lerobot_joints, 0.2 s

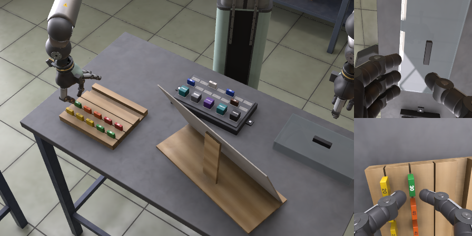R joints 87 57 -122 58 -63 18 -57, 509 -575 937, -7 3 -100, -88 47 8, 15, tips 0 -17 145, 23 103 129, 0 16 147, -23 102 129. L joints 104 33 -124 82 -70 17 -69, 588 277 1055, -6 3 -100, 89 -45 -7, 29, tips 0 24 145, 23 -23 147, 0 -23 147, -23 -23 147. Torso joints 892. Base. Camera 1553 -99 2075, -65 -8 -76, -11 99 -1
{"right_j1.pos": 86.9, "right_j2.pos": 57.2, "right_j3.pos": -122.2, "right_j4.pos": 58.3, "right_j5.pos": -62.6, "right_j6.pos": 17.8, "right_j7.pos": -57.3, "right_grip.pos": 12, "right_thumb_x.pos": 0.0, "right_thumb_y.pos": -17.4, "right_thumb_z.pos": 144.6, "right_index_x.pos": 23.0, "right_index_y.pos": 102.7, "right_index_z.pos": 129.1, "right_middle_x.pos": 0.0, "right_middle_y.pos": 15.5, "right_middle_z.pos": 146.7, "right_ring_x.pos": -23.0, "right_ring_y.pos": 102.2, "right_ring_z.pos": 129.0, "left_j1.pos": 104.4, "left_j2.pos": 33.2, "left_j3.pos": -123.7, "left_j4.pos": 82.0, "left_j5.pos": -69.9, "left_j6.pos": 16.6, "left_j7.pos": -69.4, "left_grip.pos": 23, "left_thumb_x.pos": 0.0, "left_thumb_y.pos": 24.2, "left_thumb_z.pos": 144.8, "left_index_x.pos": 23.0, "left_index_y.pos": -23.0, "left_index_z.pos": 146.9, "left_middle_x.pos": 0.0, "left_middle_y.pos": -22.9, "left_middle_z.pos": 146.9, "left_ring_x.pos": -23.0, "left_ring_y.pos": -22.9, "left_ring_z.pos": 146.9, "t1.pos": 892.2, "forward.pos": 0.0, "left.pos": 0.0, "turn_left.pos": 0.0}

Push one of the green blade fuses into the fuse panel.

{"right_j1.pos": 86.7, "right_j2.pos": 57.3, "right_j3.pos": -122.2, "right_j4.pos": 58.5, "right_j5.pos": -62.2, "right_j6.pos": 17.5, "right_j7.pos": -57.1, "right_grip.pos": 12, "right_thumb_x.pos": 0.0, "right_thumb_y.pos": -17.0, "right_thumb_z.pos": 144.7, "right_index_x.pos": 23.0, "right_index_y.pos": 102.7, "right_index_z.pos": 129.2, "right_middle_x.pos": 0.0, "right_middle_y.pos": 15.2, "right_middle_z.pos": 146.8, "right_ring_x.pos": -23.0, "right_ring_y.pos": 102.0, "right_ring_z.pos": 129.3, "left_j1.pos": 104.5, "left_j2.pos": 33.3, "left_j3.pos": -123.7, "left_j4.pos": 82.1, "left_j5.pos": -69.9, "left_j6.pos": 16.6, "left_j7.pos": -69.4, "left_grip.pos": 24, "left_thumb_x.pos": 0.0, "left_thumb_y.pos": 24.6, "left_thumb_z.pos": 144.9, "left_index_x.pos": 23.0, "left_index_y.pos": -23.3, "left_index_z.pos": 147.0, "left_middle_x.pos": 0.0, "left_middle_y.pos": -23.3, "left_middle_z.pos": 147.0, "left_ring_x.pos": -23.0, "left_ring_y.pos": -23.3, "left_ring_z.pos": 147.0, "t1.pos": 892.3, "forward.pos": 0.0, "left.pos": 0.1, "turn_left.pos": 0.0}
